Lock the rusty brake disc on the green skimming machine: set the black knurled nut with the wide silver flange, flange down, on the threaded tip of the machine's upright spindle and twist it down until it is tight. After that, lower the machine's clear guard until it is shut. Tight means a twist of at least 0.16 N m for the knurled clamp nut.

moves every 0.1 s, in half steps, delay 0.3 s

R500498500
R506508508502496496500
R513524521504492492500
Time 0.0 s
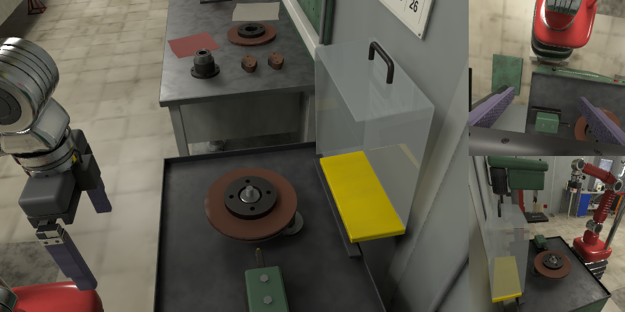C542 R439618335500600499491500600128

R520542537507486486500
R530558551511480480500
R534568559513474477500
R537572562513474475500
R537572566513474473500
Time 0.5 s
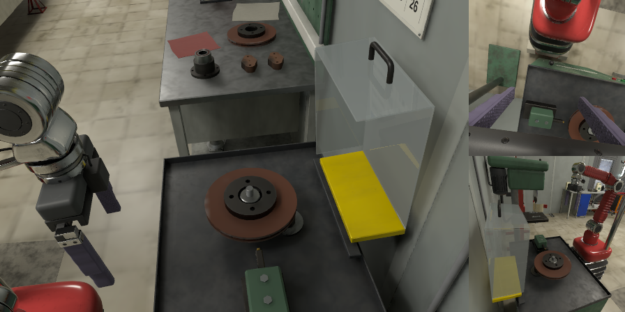C542 R444627342508600505481497598128

R537572566515474473500
R535574564515474475500
R536576560515474475500
R532578557515472473500
R528580553515474473500
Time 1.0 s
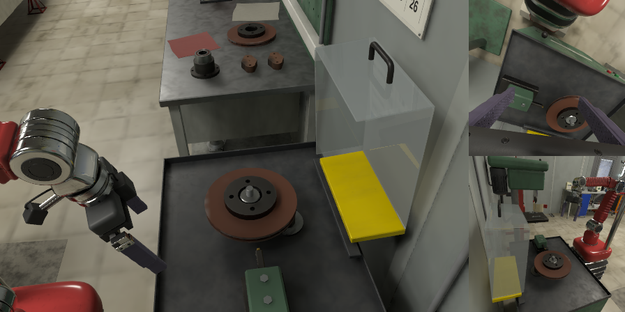C542 R453647359527594521457492590128

R524582547513474475500
R520580539513476477500
R517576529513478477500
R513568521511480478500
R509562514509482482500
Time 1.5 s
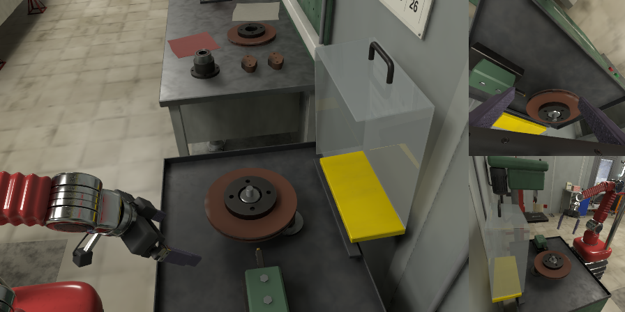C542 R461671373540582542433494574128

R506554508507486484500
R504544506507490486500
R502526502504494492500
R500510500
hold
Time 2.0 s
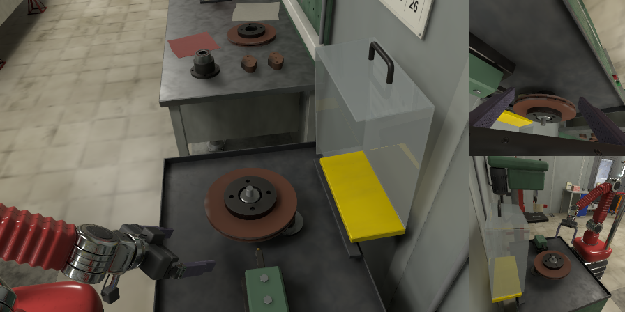C542 R462686377544572553424499564128

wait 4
R500496500
hold
R500496500
hold
hold
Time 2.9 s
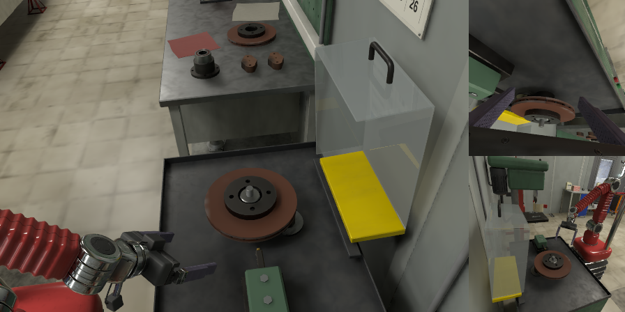C542 R462686377544572553423500564128

R506488504506504506460
R512478506511510512460
R520472511515514521460
R525468513519518525500
R531468513521518527460
R531468513521518527460
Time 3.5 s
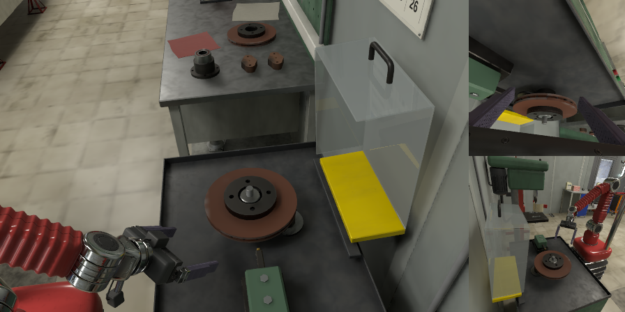C542 R465683378542572556428489568123

R533470513519518529460
R535472513519518529468
R540476512519518529500
R540480510519520529500
R540482510519520529500
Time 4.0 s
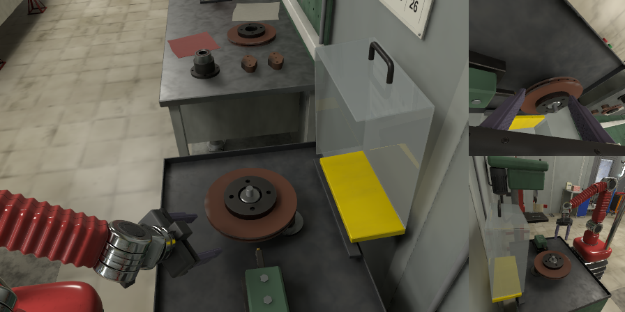C542 R474675381533571562448459575078

R540484510517518529500
R542488510517516531500
R542490508517518531500
R542492508517518531500
R542494508515516531500
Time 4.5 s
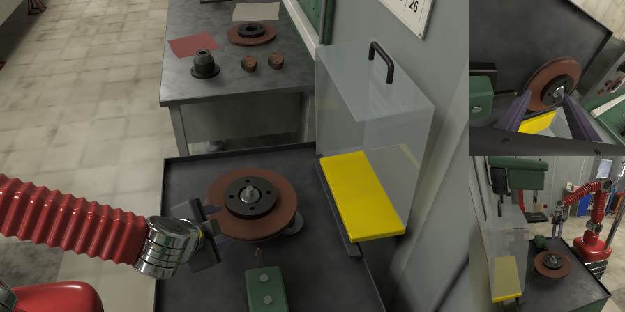C542 R484671384525569568475437573064

R544496506515516531500
R544496506515516533500
R542496506513516533500
R542496506513516533500
R540496506513516533500
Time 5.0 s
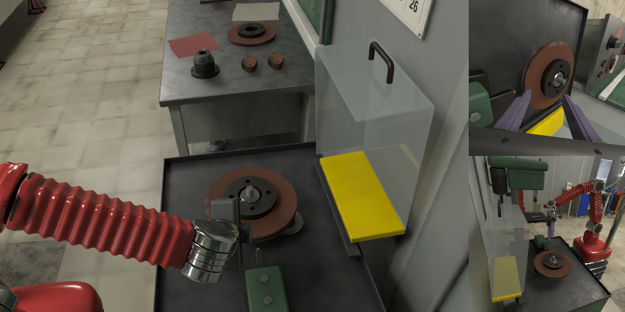C542 R496670386515566574507425565064

R540498506511514534500
R540498506511514534500
R540500506511514534500
R540502508511514534500
R538504508509512534500
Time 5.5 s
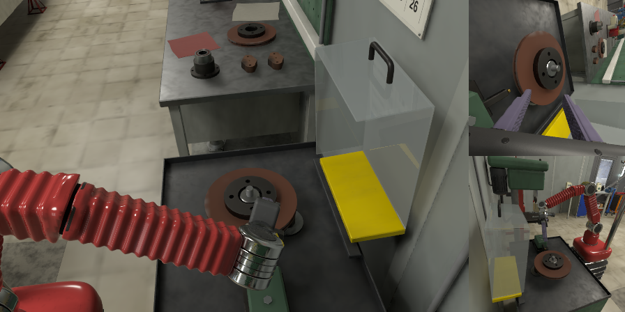C542 R507670387506562578540427555064

R538506508508512536500
R536510508508512536500
R534514507506510536500
R534514507506510536500
R532516507506510536500
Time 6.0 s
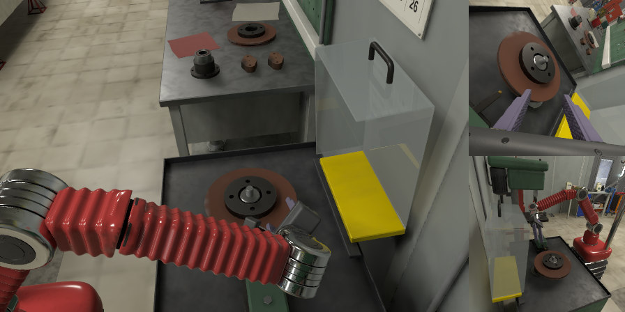C542 R517672389495556583568442544064

R528520507504510536500
R526522509502508538500
R524526509502508538500
R520528509502506538500
R516530509502506536500
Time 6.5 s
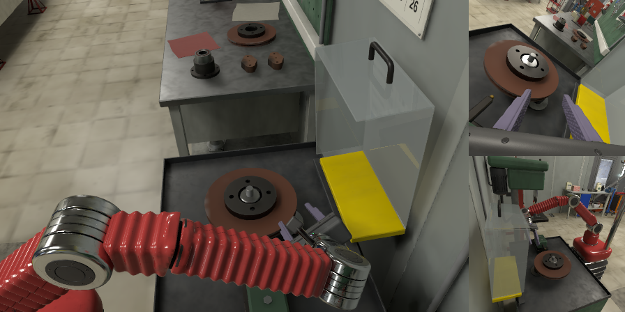C542 R526678392483549585589471535064

R516536511505506534500
R514544511507504530500
R513558513513502523500
R511564514517500513500
R505556512518500505500
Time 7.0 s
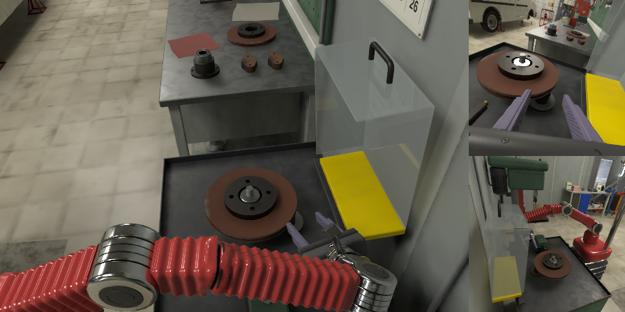C542 R530689394472539588595499530064

R502536508512502503500
R500514504506502500500
R500502502502500500500
hold
hold
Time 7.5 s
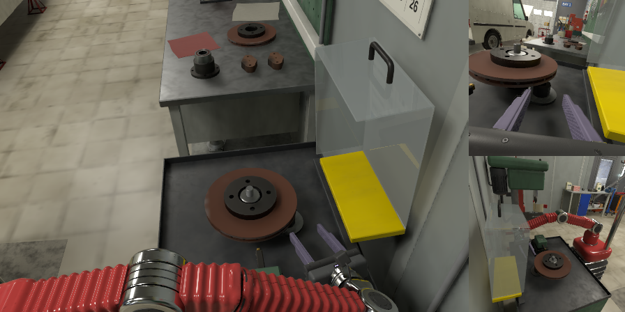C542 R532700397471528592595500530064

hold
hold
R494504508500498500500
R487512515500496500500
R483518525500492500500
R481518529500492500500
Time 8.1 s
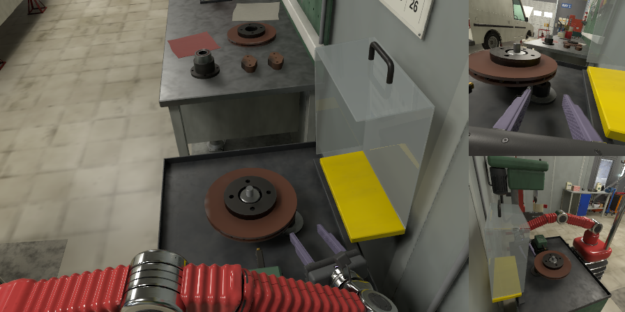C542 R531701398470528591595500531064

R479518535500492500500
R476516539500492500500
R478512545
R480508545
R482506543
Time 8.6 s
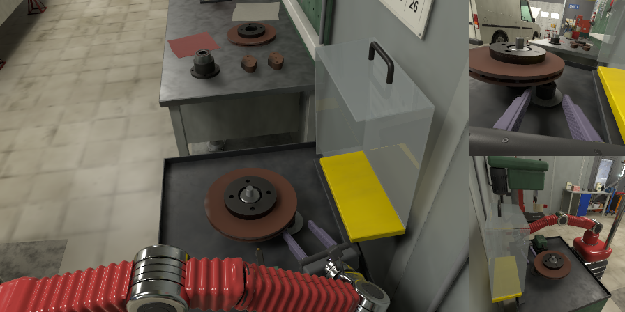C542 R526706406464528589593500537064

R484508537
R485504531
R489502526
R493502518
R494500512
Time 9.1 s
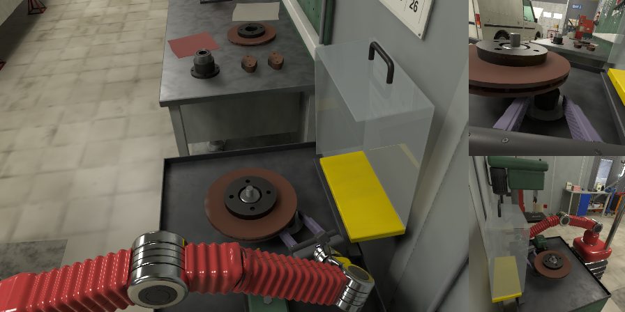C542 R522708416464528589593500538064

R496498506
hold
hold
R500498500500500500474
hold
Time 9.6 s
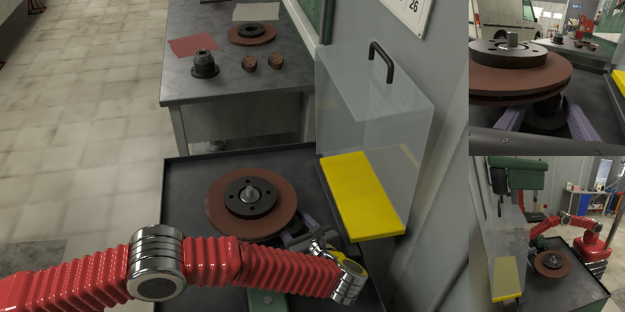C542 R521709419464528589593500538064

hold
hold
hold
hold
hold
hold
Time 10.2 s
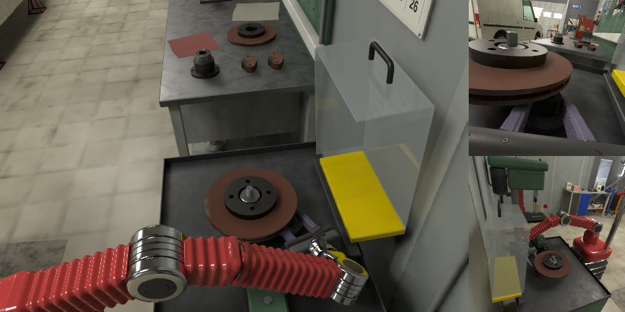C542 R521709419464528589593500538051

R504496490
R511494476500504500500
R518490463500506500500
R522488453500508498500
R529486439500510500500
R535482429502512500500
R539476424502514500500
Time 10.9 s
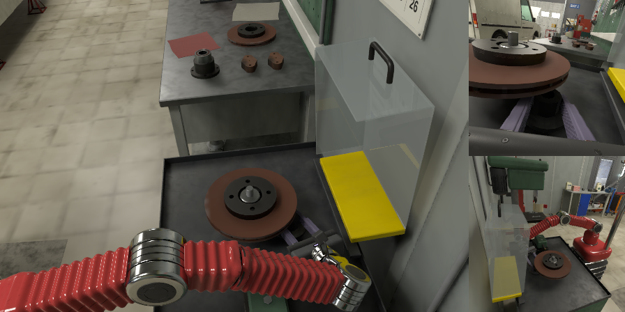C542 R524708414466528590594500535051

R539468426500514500500
R530446443
R519424465500504500500
R509408486
R498402498
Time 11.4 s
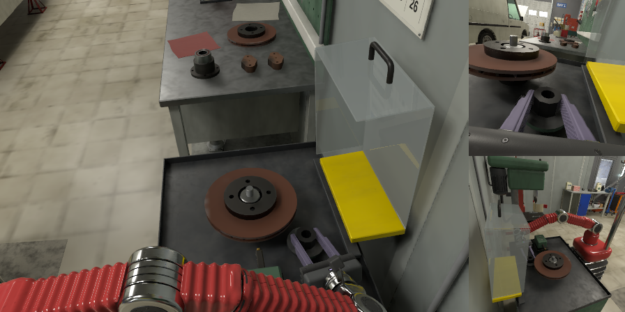C542 R533703395477528593597500524051

R486404509
R475410519
R459428534
R444448546
R434470553
